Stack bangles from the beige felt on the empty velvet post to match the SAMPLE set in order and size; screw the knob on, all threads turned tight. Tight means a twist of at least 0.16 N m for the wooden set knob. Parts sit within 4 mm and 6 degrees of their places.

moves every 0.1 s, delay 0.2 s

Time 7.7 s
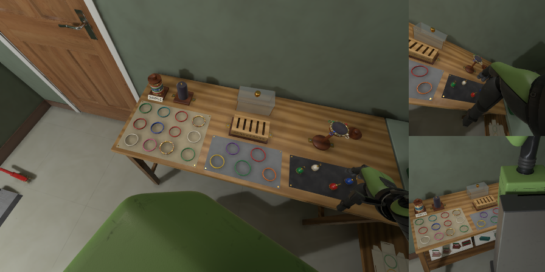C561 R600627282500600500555500583096t515488623i521606624m504606625r487607622e612512244 E534561

hold
B500500502
B500500507
B500500514
B500500521
B500500528
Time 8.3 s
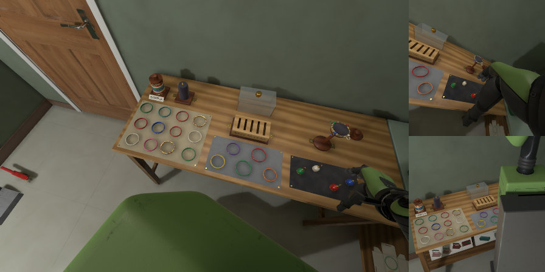C561 R600627282500600500555500583096t515488623i521606624m504606625r487607622e612512243 E534561

R499500501 B500500536
B500500542
B500500547
R500500501 B500500553
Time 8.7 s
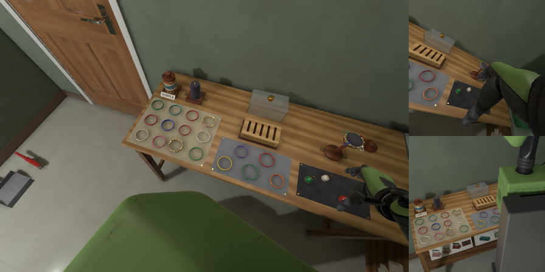C561 R600627282500600500555500583096t515488623i521606624m504606625r487607622e612512242 E534561

B500500559
B500500563
B500500568
B500500573
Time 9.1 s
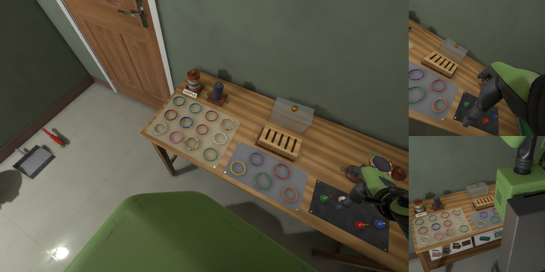C561 R600627282500600500555500583096t515488623i521606624m504606625r487607622e612512242 E534561

B500500576
R499499501 B500500579
B500500581
B500500584
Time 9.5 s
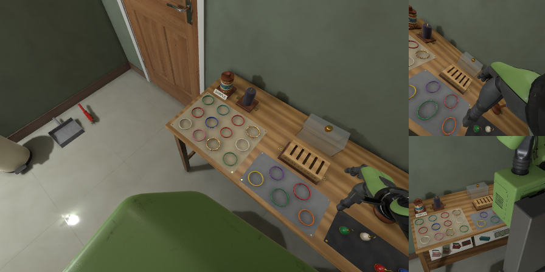C561 R600627282500600500555500583096t515488623i521606624m504606625r487607622e612512241 E534561

B500500585
B500500586
B500500586
B500500585
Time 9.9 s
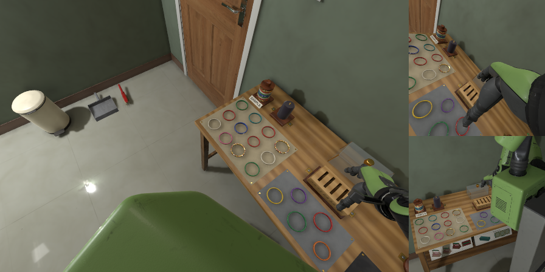C561 R600627282500600500555500583096t515488623i521606624m504606625r487607622e611512245 E534561

B500500585
B500500583
B500500581
B500500578
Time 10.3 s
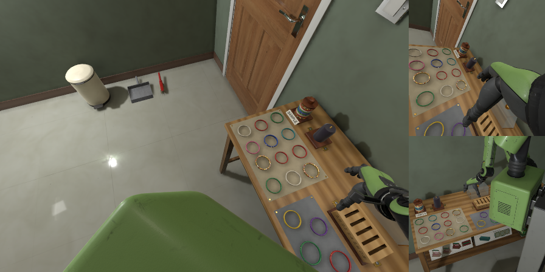C561 R600627282500600500555500583096t515488623i521606624m504606625r487607622e612512241 E534561

B500500575
B500500570
B500500566
R500500499 B500500562
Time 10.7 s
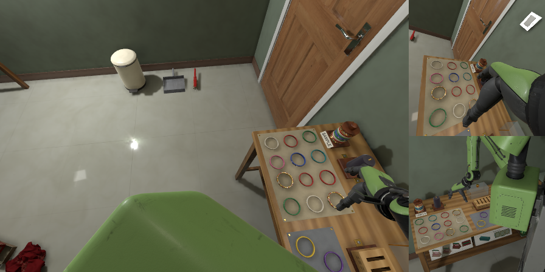C561 R600627282500600500555500583096t515488623i521606624m504606625r487607622e611512245 E534561

B500500557
B500500551
B500500545
B500500539
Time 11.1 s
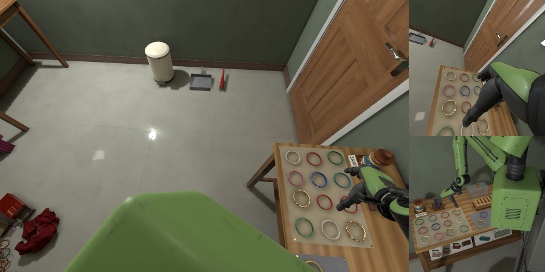C561 R600627282500600500555500583096t515488623i521606624m504606625r487607622e612512244 E534561

B500500532
B500500525
R500500499 B500500518
B500500511
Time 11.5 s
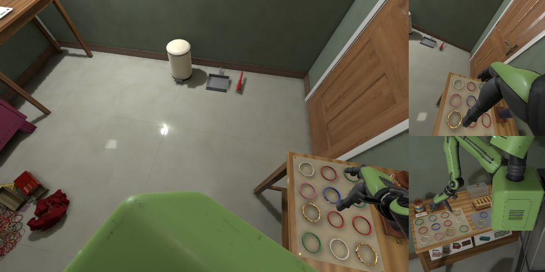C561 R600627282500600500555500583096t515488623i521606624m504606625r487607622e612512244 E534561

B500500505
hold
hold
E498500
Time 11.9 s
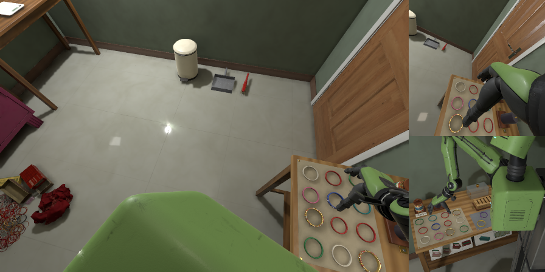C561 R600627282500600500555500583096t515488623i521606624m504606625r487607622e612512244 E534561

E486499
E461496
E429493
E397490
E371487
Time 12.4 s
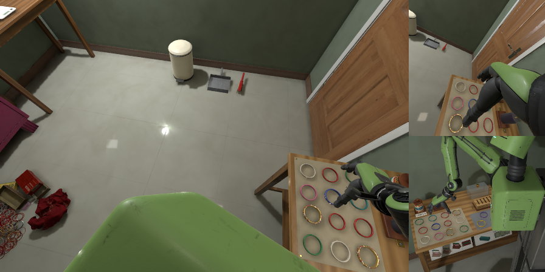C561 R596627290500600500548500588096t515488623i521606624m504606625r487607622e611512254 E528561

E353485
E344484
E346485
E357486
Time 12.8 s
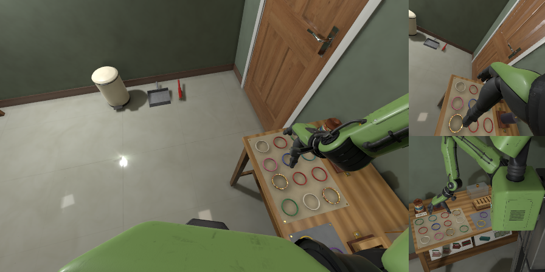C558 R563628326500600500503500600096t515488623i521606624m504606625r487607622e592513300 E502558

E377488
E405491
E439494
hold
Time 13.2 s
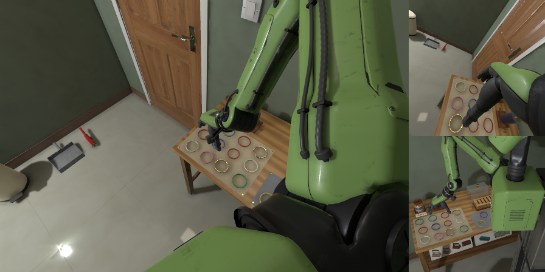C555 R499628345500600500444500583096t515488623i521606624m504606625r487607622e538514341 E466555

hold
hold
hold
hold
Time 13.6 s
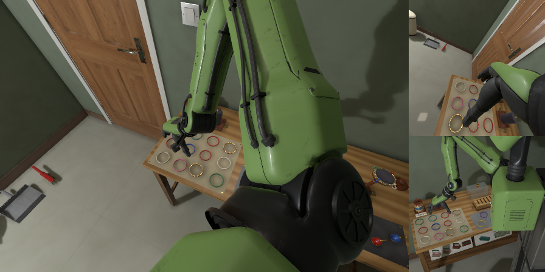C553 R476629341500600500428500569096t515488623i521606624m504606625r487607622e515514346 E454554

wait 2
Rm500497500
Ri498500500m500480498r500487501
Ri496500500m501453483r500460494
Ri495500500m502444459r502439468
Rm502460454r503448451
Ri498500500m501484467r503475452
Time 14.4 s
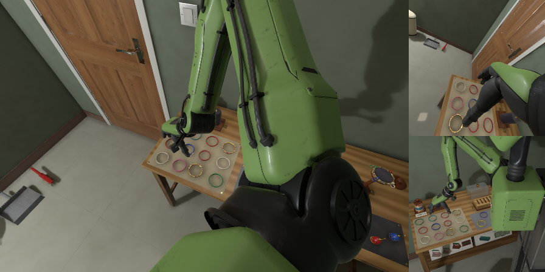C553 R476629341500600500428500569091t515488623i519606624m504583622r487590622e515514346 E454554

Rm501497486
Rr500501491
Rt500501500i499498500r500500498
R501501501498501500500t500510501i499490501r500500499
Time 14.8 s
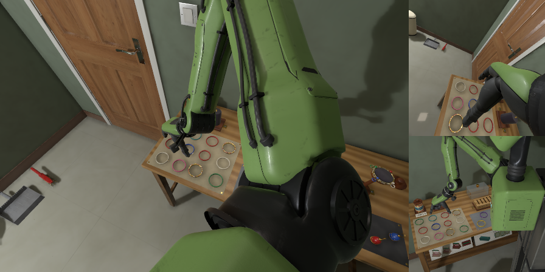C553 R476629341500600500428500569072t515488623i516605624m506544576r490540569e515514346 E454554

R503502502496502501500t500509501i500491501
R505504505492503503500t500508501i500492501
R507506509489504505500t500504500i500498500
R509507514487505507500t500508501i500492501m500500499r500500499
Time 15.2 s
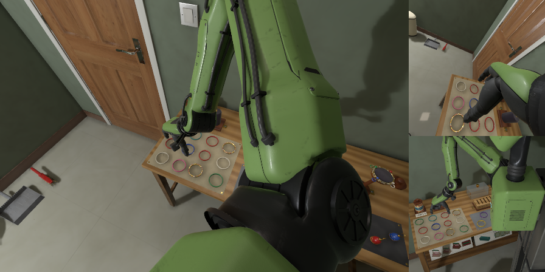C553 R477629342499600496429502570058t515496624i515596625m506544575r490540566e522516348 E454554

R509507518487506509500t500502500i500499500r500499500
R511507523488506511500t500507501i500492501m500500499r500500499
R513508527489506512500t500499500i500502500r500500501
R517508533490507513500
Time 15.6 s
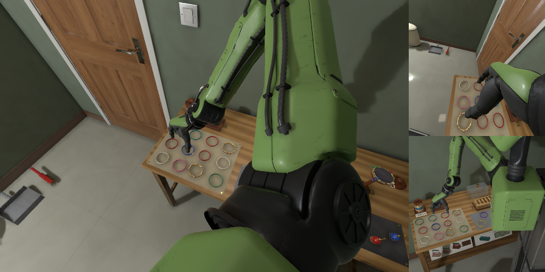C553 R479632346489597480433507574050t515502625i515591626m506544574r490540566e540522349 E454554

R523510537492508514500
R529512537494509514500m500500501
R535515535495509513500
R538517532496509511500
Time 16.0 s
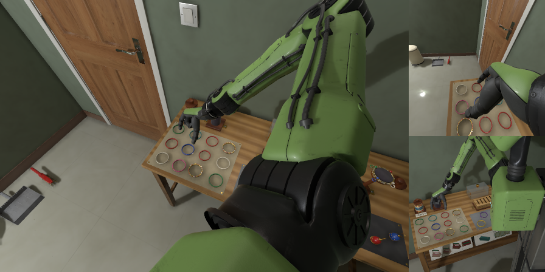C553 R486635360468589468440507579051t515502625i515592626m506544574r490540566e566538345 E454554

R541519528497509510500
R543521523498509509500
R545524518498509508500
R546525513499509507500
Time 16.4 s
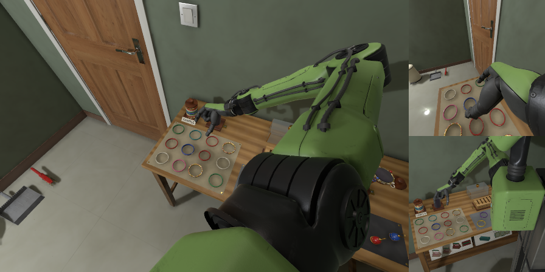C553 R503643375447579468451502587052t515501625i515592626m506544575r490540566e584560332 E454554

R545526509499509506500
R545528504499509505500
R545528499499509504500
R543528495498508504500
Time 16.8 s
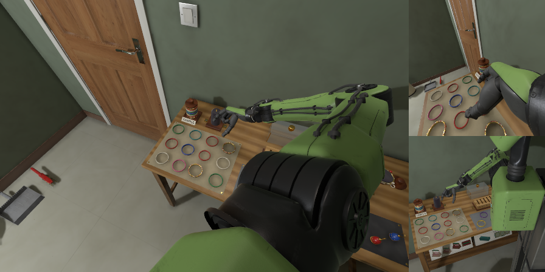C553 R520652380436572474461499592052t515501625i515592626m506544575r490540566e589572324 E454554

R539527492498508503500
R531522491499506502500
R521515493499504501500
R511508496
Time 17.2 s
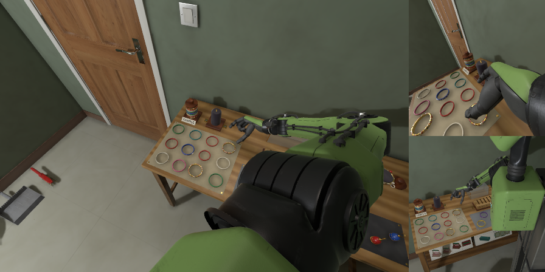C553 R538664379429568481473500596052t515501625i515592626m506544575r490540566e592583314 E454554

R504503499500501500500
hold
hold
hold
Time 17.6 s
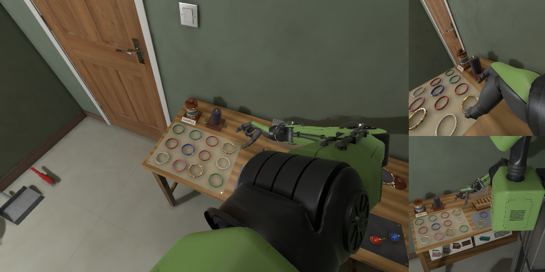C553 R544668377428567483477500597052t515501625i515592626m506544575r490540566e592587311 E454554

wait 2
R500501499
R500506499e500506500
R500514500e500514500
R499518501e500519501
R499516501e500516501
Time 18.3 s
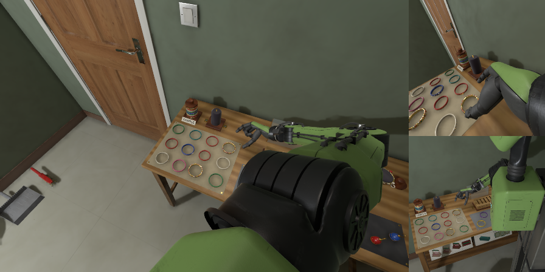C553 R545669377428567483477500597052t515501625i515592626m506544575r490540566e592588311 E454554

R500509500e500509500
hold
hold
hold
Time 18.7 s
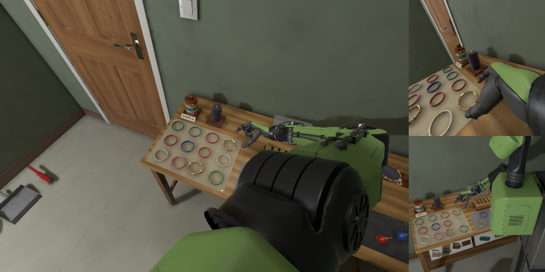C554 R544668377428567483477500597052t515501625i515592626m506544575r490540566e592587311 E454554

hold
R495503500500501499500
R489507499500503499500
R482511498500506498500
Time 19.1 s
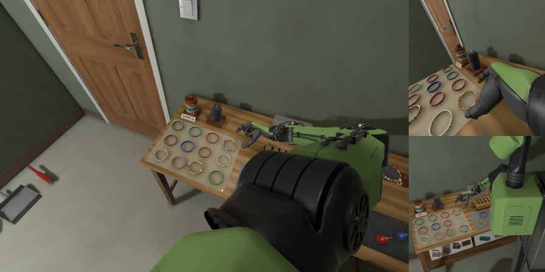C553 R544669377428567483477500597052t515501625i515592626m506544575r490540566e592587311 E454554

R478515497500508497500
R480519497500510497500
R486522498501511498500
R492520499500509499500
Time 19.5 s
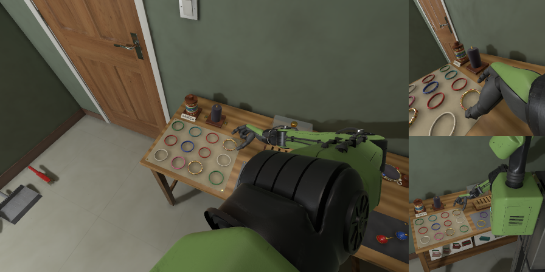C553 R538673376429569489485500599052t515501625i515592626m506544575r490540566e591591308 E454554

R497515499500507499500
R500508500
R501505499
R500504499t498506500i499495500m500500498r500500499
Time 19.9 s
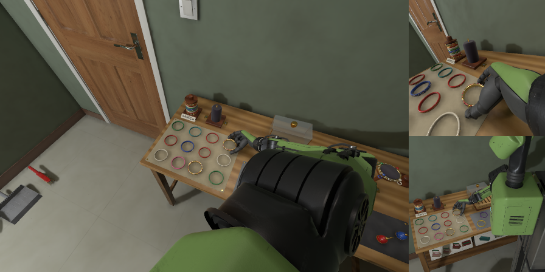C553 R534681376429570499498500600052t517501625i516592626m506544575r490540566e589599303 E454554

Rt497510500i499490500m500500497r500500497
Rt497512500i499489500
R500502499m500500497r500500497
R500500499t496508500m500500497r500500497
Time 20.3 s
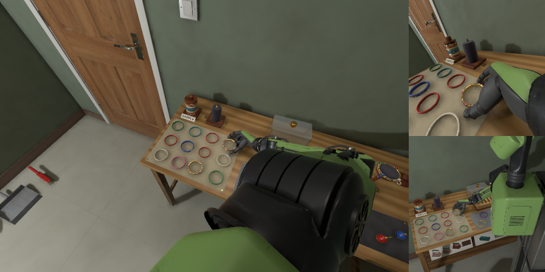C553 R534681377429570500499499600051t519502625i517591626m506544573r490540565e588600304 E454554

Rt496507500i498491500m500500497r500500497
R501500498t497505500i498494500m500500497r500500497
Rm500500497r500500497
Rm500500497r500501498
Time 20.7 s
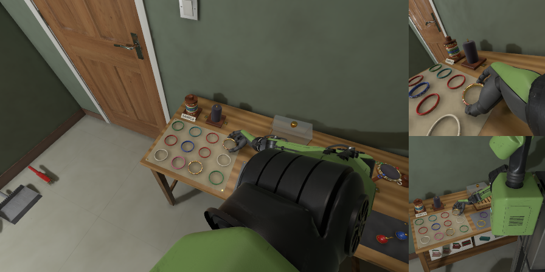C553 R533681377429570500499500600042t518508625i517587626m506544569r490540561e588599303 E454554

R502501498
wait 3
R502501498499500499500
hold
hold
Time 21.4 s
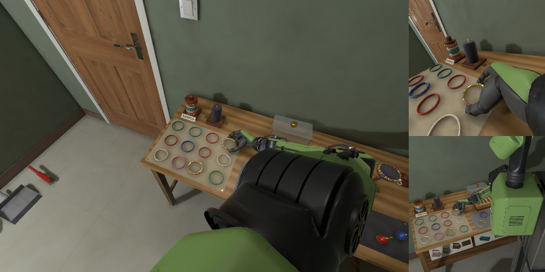C553 R533681377429570500499500600042t518509625i516587626m506544566r490541559e588599303 E454554

R502500499499500500500
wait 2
R502499498
R502499498499499500500
R501499499t501504500
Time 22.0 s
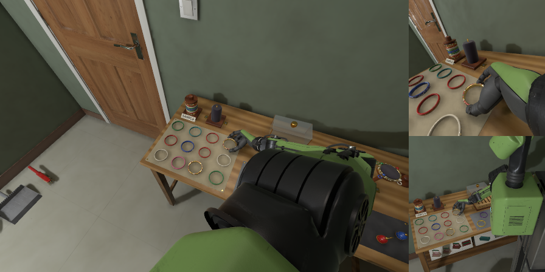C553 R533681377429571499499500600041t517509625i516587626m506544566r490541559e589599303 E454554

hold
R500499500
R499498500500499500500
R499494500500497500500
